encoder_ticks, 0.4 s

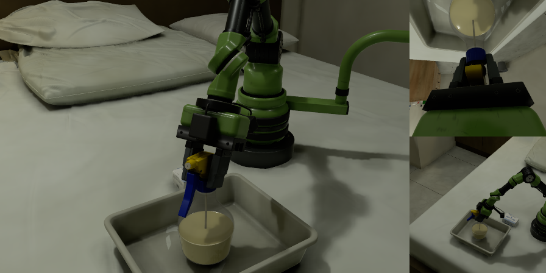R joints 2 40 96 -22 22 21, 418 -32 662, 43 -11 -89, 24 97 0, 33. Camera 918 112 988, -86 -24 -44, -27 96 -1
2072,2498,3144,1796,2295,2283,33

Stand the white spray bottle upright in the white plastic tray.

2068,2526,3152,1769,2259,2332,0
